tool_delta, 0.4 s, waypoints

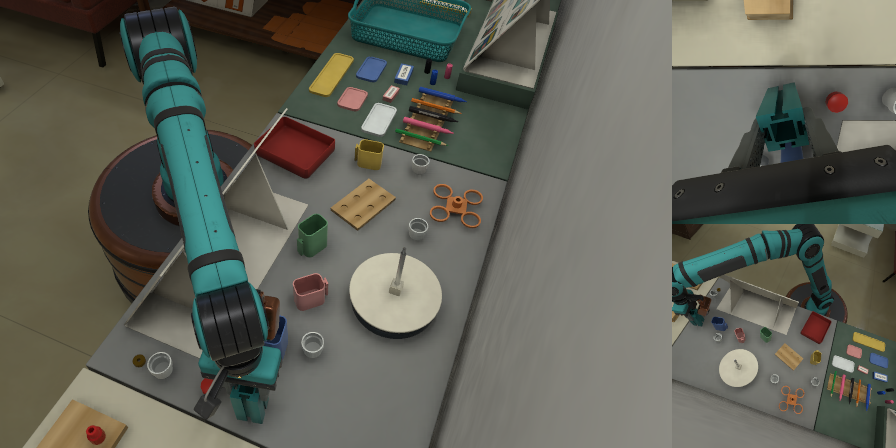R -118 844 340, 0 100 0, -99 0 17, 44. Base. Camera 932, 2 78 63, 100 -3 0

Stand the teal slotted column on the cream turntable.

R500500488500501499490 B500500500
